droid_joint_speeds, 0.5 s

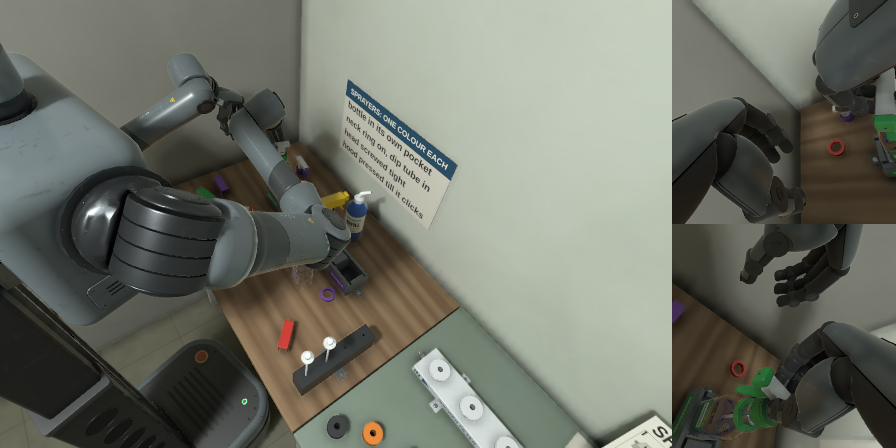R joints 49 17 -63 92 27 -61 14, 567 132 238, 25 -12 -96, 49 87 2, 12, tips 17 32 123, 25 61 124, 6 61 124, -13 57 121. L joints 4 21 -14 120 3 -85 31, 532 253 253, 0 1 -100, -98 -18 -1, 39, tips 17 -19 123, 26 -75 125, 6 -74 125, -15 -75 121. Torso joints 785. Base. Camera -6 -488 907, 54 35 -77, 63 -77 9

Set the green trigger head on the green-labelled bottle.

[-0.01, -0.01, -0.01, -0.03, -0.02, 0.03, 0.00, 1.00, 0.000, 0.000, 0.000, 0.000, 0.000, 0.000, 0.000, 0.000, 0.000, 0.000, 0.000, 0.000, 0.00, 0.00, 0.00, 0.00, 0.00, 0.00, 0.00, 0.60, 0.000, 0.000, 0.000, 0.000, 0.000, 0.000, 0.000, 0.000, 0.000, 0.000, 0.000, 0.000, 0.000, 0.000, 0.000, 0.000]
